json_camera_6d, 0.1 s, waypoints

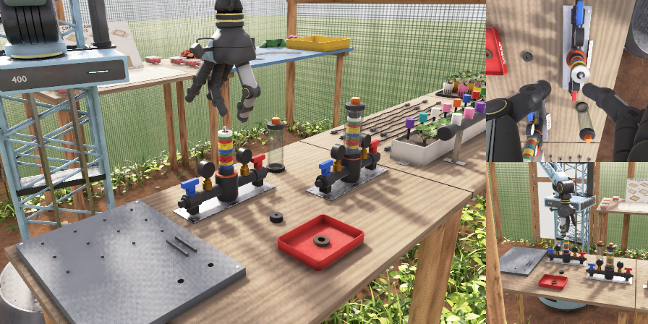R -24 -119 943, 2 93 37, -66 -27 70, 44, tips 0 -35 175, 30 124 158, 0 33 178, -30 120 162. Camera 459, -2 -93 -37
{"arm": {"position": [-0.024, -0.119, 0.943], "rotation": [-0.753, 0.256, -0.607, -0.658, -0.270, 0.703], "gripper": 0.044, "thumb": [0.000, -0.035, 0.175], "index": [0.030, 0.124, 0.158], "middle": [0.000, 0.033, 0.178], "ring": [-0.030, 0.120, 0.162]}}

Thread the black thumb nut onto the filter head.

{"arm": {"position": [0.010, -0.101, 0.914], "rotation": [-0.856, 0.205, -0.474, -0.517, -0.312, 0.797], "gripper": 0.044, "thumb": [0.000, -0.035, 0.175], "index": [0.030, 0.125, 0.157], "middle": [0.000, 0.032, 0.178], "ring": [-0.030, 0.124, 0.158]}}
